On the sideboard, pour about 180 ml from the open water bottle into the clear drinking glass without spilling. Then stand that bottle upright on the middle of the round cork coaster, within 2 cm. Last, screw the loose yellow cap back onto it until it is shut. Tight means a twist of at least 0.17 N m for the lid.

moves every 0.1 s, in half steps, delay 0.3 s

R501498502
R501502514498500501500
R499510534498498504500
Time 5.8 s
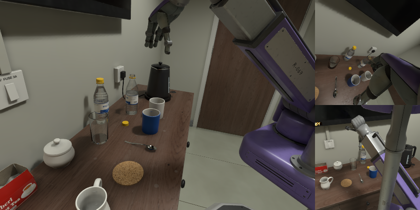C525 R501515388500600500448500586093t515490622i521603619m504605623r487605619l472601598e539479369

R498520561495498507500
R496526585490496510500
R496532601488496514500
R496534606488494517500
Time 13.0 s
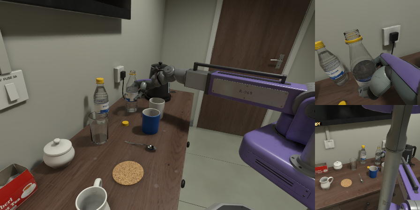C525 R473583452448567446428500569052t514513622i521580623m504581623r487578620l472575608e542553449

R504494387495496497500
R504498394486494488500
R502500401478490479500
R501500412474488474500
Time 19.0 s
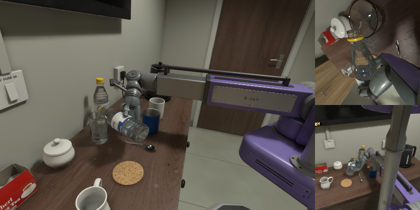C525 R479576370511490401487599489052t516513622i521579623m504581623r487578620l472573608e505553417

R503496500
R502496499
R502494499499500498500
hold
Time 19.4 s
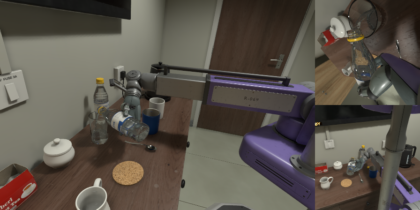C525 R479576370511489401488599488052t516513622i521579623m504581623r487578620l472573608e505553417

hold
R503496500499500498500
hold
hold
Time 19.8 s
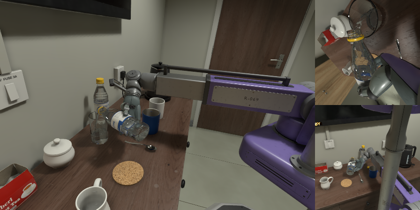C525 R479575370511489401489599488052t516513622i521579623m504581623r487578620l472573608e505553417

hold
hold
hold
hold
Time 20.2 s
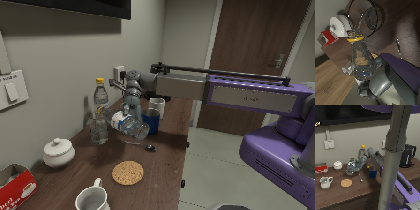C525 R479575370511488401490599487052t516513622i521579623m504581623r487578620l472573608e505553417

hold
R503496500
R501494502499500498500
R501494502497500497500
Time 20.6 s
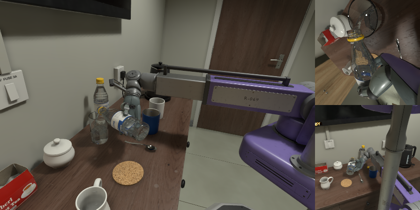C525 R479575370511488401490599487052t516513622i521579623m504581623r487578620l472573608e505553417

hold
R503496500
hold
R502496499
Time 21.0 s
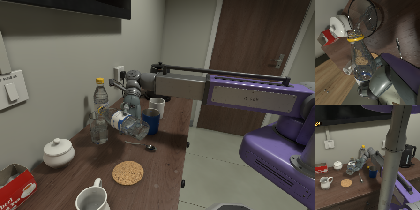C525 R479574370511487401491599486052t516513622i521579623m504581623r487578620l472573608e504553417

R502496499
hold
hold
hold
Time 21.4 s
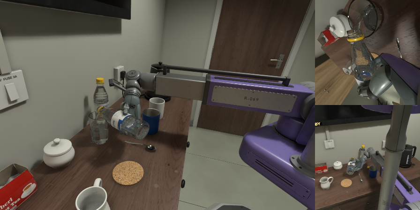C525 R479574370511487401491599486052t516513622i521579623m504581623r487578620l472573608e504553417

hold
hold
hold
R503496500499500498500
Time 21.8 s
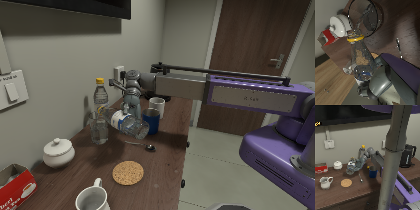C525 R479574370511487401491599486052t516513622i521579623m504581623r487578620l472573608e504553417

hold
hold
hold
R503496500499500498500
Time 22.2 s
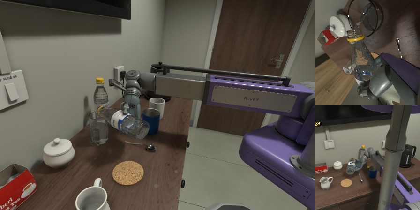C525 R479574370511486402492599485052t516513622i521579623m504581623r487578620l472573608e504553417

hold
hold
hold
R502502499502500506500
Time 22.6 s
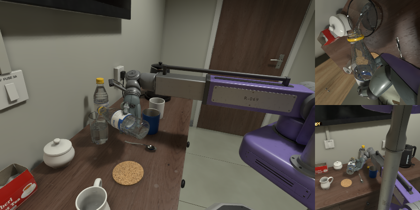C525 R479574370510485402493599485052t516513622i521579623m504581623r487578620l472573608e504553418

R502508499506500511500
R503514500511500514500
R503518500515500519500
R501522502516500523500
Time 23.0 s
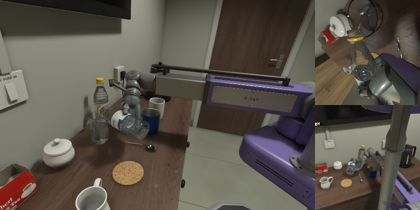C525 R479574370511487401490599486052t516513622i521579623m504581623r487578620l472573608e504553417

R500526503518500526500
R498530504521500526500
R495530504523500528500
R494526505521500529500
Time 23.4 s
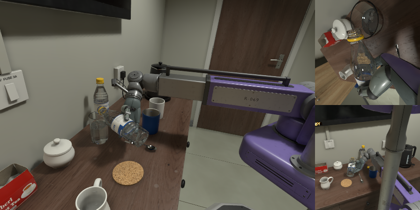C525 R479580370512498401477597496052t516513622i521579623m504581623r487578620l472573608e507553416

R492522506521500529500
R491512508521502526500
R491500508520500525500
R498490501513498523500
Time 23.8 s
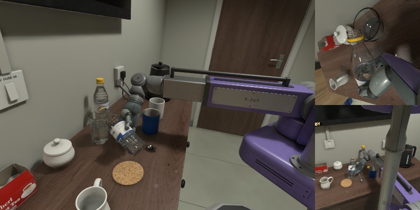C525 R477587371511516402457590510052t516513623i521579623m504581623r487578620l472573608e511554413

R508484491508494519500
R516480482508490519500
R517478476509486524500
R514478473510484528500
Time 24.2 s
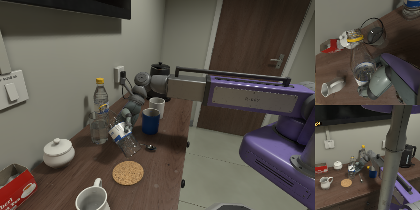C525 R476587372508529405442579519052t516513623i521579623m504581623r487578620l472573608e515552410

R513480472511482532500
R513480472511480532500
R513482474511480532500
R513482474511482532500
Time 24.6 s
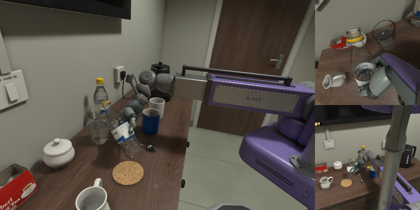C525 R479584367512538408427566518052t516513623i521579623m504581623r487578620l472573608e520549406

R513484474511482532500
R513484474512482531500
R513486474512480531500
R513488472511480532500
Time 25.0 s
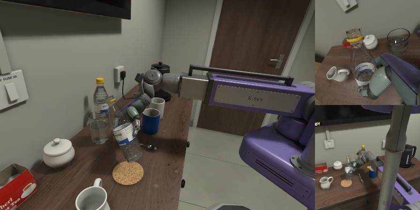C525 R481581362514548414411545511052t516513623i521579623m504581623r487578620l472573608e525547400

R515492470511482532500
R513502472511482530500
R513512474510484528500
R509518485509488524500
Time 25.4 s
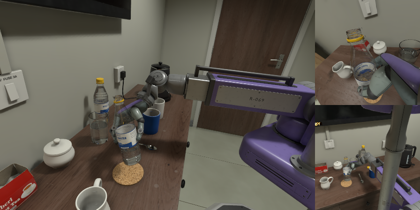C525 R483579356513559420403523501052t516513623i521579623m503580623r487578620l472573608e529546396

R506518495505492516500
R503510500502494509500
hold
R501500502
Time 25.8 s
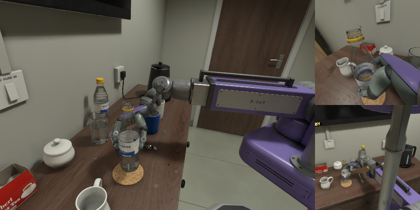C525 R485583352509566426400504491051t516513623i521579623m503580623r487577620l472573608e533550392

hold
hold
hold
hold
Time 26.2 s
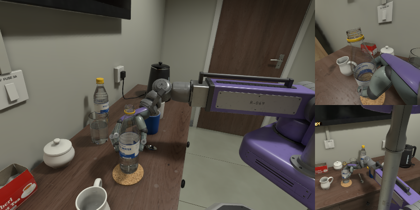C525 R485584352509567426401502489051t516513623i521579623m503580623r487577620l472573608e533551392

hold
hold
R501506502
R500518500
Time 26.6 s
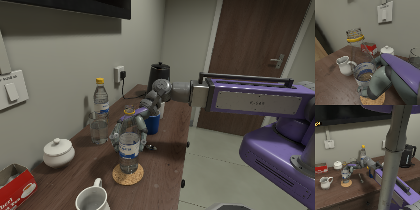C525 R485584352509567426401502490051t516513623i521579623m503580623r487577620l472573608e533552392

R502524499501500502500
R503522500
R503512500
R501502502
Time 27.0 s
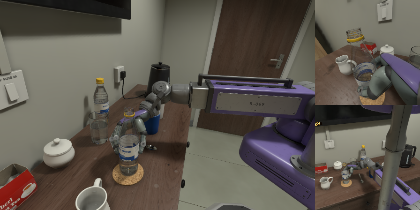C525 R485587352509567426401502490051t516513623i521579623m503580623r487577620l472573608e533553392

hold
hold
Rt500509499i500494500m500496500
Rt499500500i500501500m500501500r500501500
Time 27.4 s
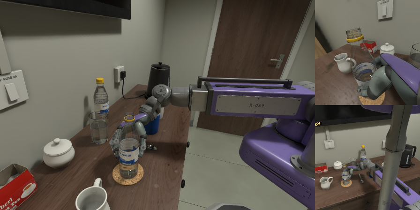C525 R485589352509567427401501490051t516513623i521579623m504580623r487577620l472573608e533556392

Rt500499500l500501500
hold
Rt500500499i500501500m500501500r500501500l500502500
Rt500500499r500502500l500502500
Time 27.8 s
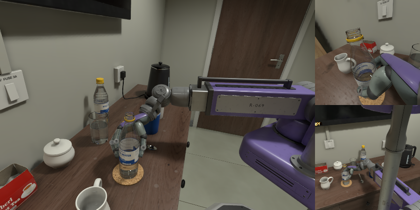C525 R485589352509567427401501490054t516511623i521580623m504581623r487578620l472573608e533556392

Rt500496499i500505500m500505500r500506500l500505499
Rt499493499i500508500m500509499r500511500l500510498
Rt499490499i500511499m500510499r500513500l500513496
Rt499491500i500510499m500510500r500512500l500516495
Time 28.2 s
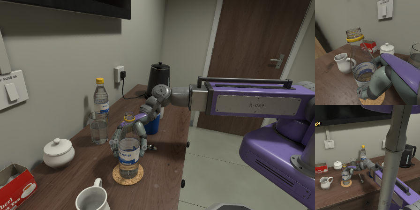C525 R485589352509567427401501490058t516510622i521582623m504583623r487580620l472576608e533556392

Rt499492500i500509498m500510500r500509500l501511496
Rt500494500i500507498r500507500l500510496
Rt500496500r500506499
hold
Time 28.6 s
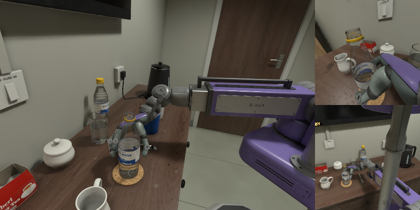C525 R485589352509567427401501490080t515499622i521594622m503595623r487594620l472592603e533556392

hold
hold
hold
hold
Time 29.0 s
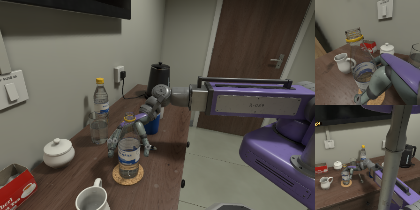C525 R485589352509567427401501490091t515494622i521600620m503600623r487601619l472599600e533556392

hold
hold
hold
hold
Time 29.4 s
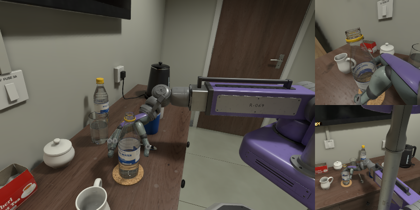C525 R485589352509567427401501490091t515494622i521600620m503600623r487601619l472599600e533556392

hold
hold
R500490510
R499478527
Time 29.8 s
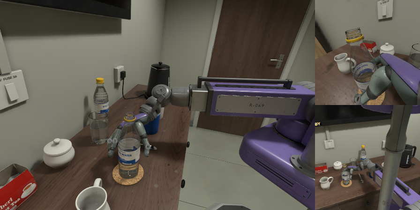C525 R485589352509567427401501490091t515494622i521600620m503600623r487601619l472599600e533556392

R497460551
R494444572
R491434587502500499500
R490436596506498501500
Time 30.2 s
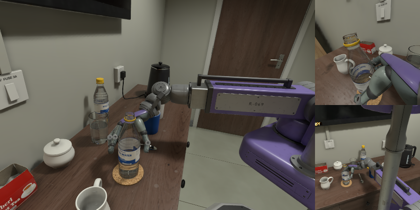C525 R485586355509567427401501490091t515494622i521600620m503600623r487601619l472599600e533554393

R488442600513496503500
R486446604521492507500
R485454602529490507500
R483462601534490511500
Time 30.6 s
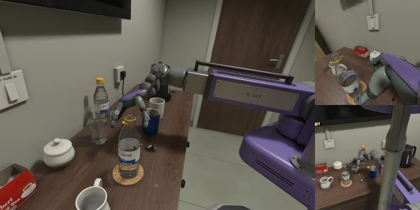C525 R482574374509570429401501489091t515494622i521600620m503600623r487601619l472599600e531544407

R482472596537490511500
R483480593539488510500
R485494589539488510500
R485506587540488511500
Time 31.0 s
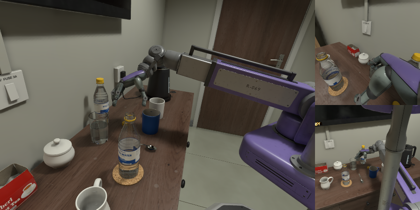C525 R479566395508583445402498483091t515494622i521600620m503601623r487601619l472599600e526531421

R486528581538490513500
R488554571539490510500
R493578555537490511500
R495592535534490511500
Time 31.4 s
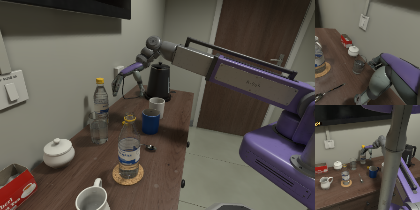C525 R475566415505596471404497474091t515494622i521600620m503601623r487601619l472599600e522524430

R499592518529492507500
R502576506522494505500
R503548500
R503520497504498502500
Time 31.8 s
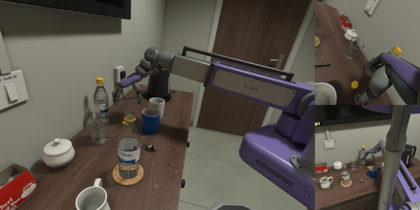C525 R473583426499600495406497466091t515494622i521600620m503601623r487601619l472599600e521534432

R502504499501500502500
hold
hold
hold
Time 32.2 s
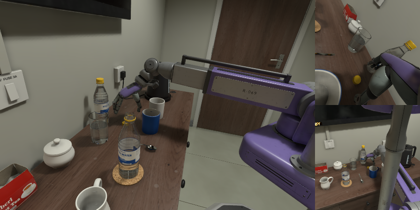C525 R473592426497600503407498464091t515494622i521600620m503601623r487601619l472599600e522543429

Ri500501500m501501500r500499501
Rt500498500i501502499m501502500r500485502l500495503
Rt500497500i502503499m502503500r501459495l503471505
Rt500496500i502503499m502504500r503438472l507447493
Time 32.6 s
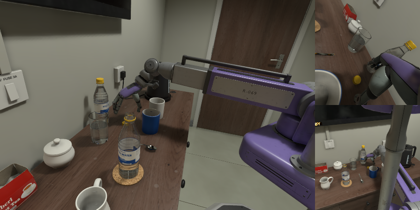C525 R473592426497600503407498464091t515494622i521600620m503601623r487601619l472599600e522543429

Ri502502499r504447459l509443473
Rr502472469l506462469
Rr501492486l503486479
Rr501499497l503496489
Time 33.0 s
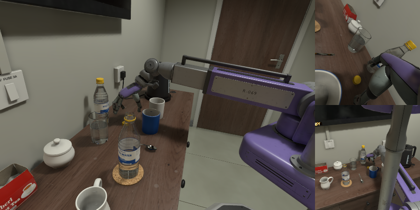C525 R473592426497600503407498464093t515491622i523603619m506604623r489549607l476559602e522543429

Rt500503500i500499500m500498500r501498494l502499494
R500506500t500506500i500496501m500494500
R497516500t500509500i500493502m500491500
R496520498t500510500i500491503m500489500
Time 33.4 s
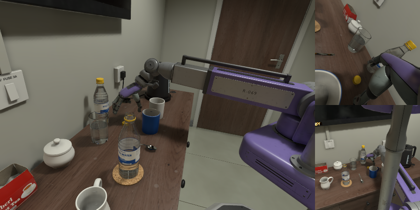C525 R473592426497600503407498464093t515490622i524603619m506605623r491533583l481533574e522543429

R496522498t500511500m500489500
R497522500t500511500i500493502m500489500
R497522500t500511500i500492501m500489500
R498522501t500509500i500490501m500495500
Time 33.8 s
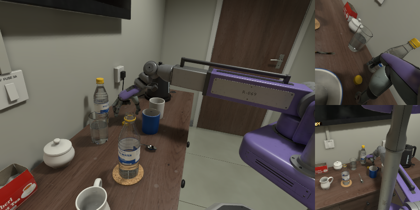C525 R472595426497600503407498464079t515500622i524595622m506595623r491531579l482533571e521545429

R500522500i500494500m500495500
R500522500i500495500
R500522500t500498500i500496500
R500522500t500499500i500497500
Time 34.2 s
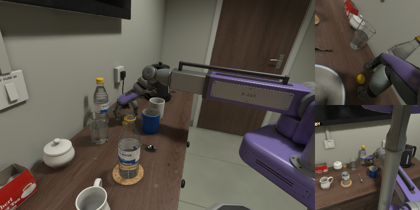C525 R471601426497600502407498464057t515513622i524585623m506584623r491531579l482533571e520550429

R501518502t500498500i500499500
R503510500t500505499i500496500m500496499r500500498l501500499
Rt500501500i500499500m500499500r500500499l501500500
Rt500503500i500498500m500499500
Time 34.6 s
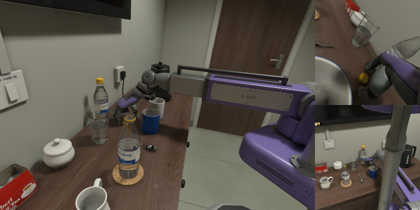C525 R470606426497600502407498464053t515513622i524581623m506581623r491531579l482533571e520554429

Rt500499500i500502500m500502500l500500501
hold
hold
hold
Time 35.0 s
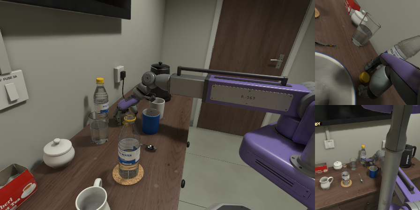C525 R471607426497600503407498464049t515515622i524579623m506580623r491531578l482532570e520555429

hold
R500500500t500502500i500497500m500497500
R500500500502500499500t500505500i500493500m500494500
Rt500509500i500490500m500491500
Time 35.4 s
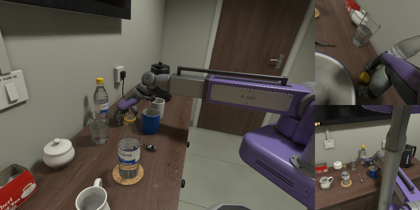C525 R471607426497600503407498464051t515515622i524580623m506581622r491531578l482532570e520555429

Rt500509500i500489500m500489500
Rt500507500i500489500m500489500
Rt500505500i500494500m500490500
Rt499506500i500494499m500496500
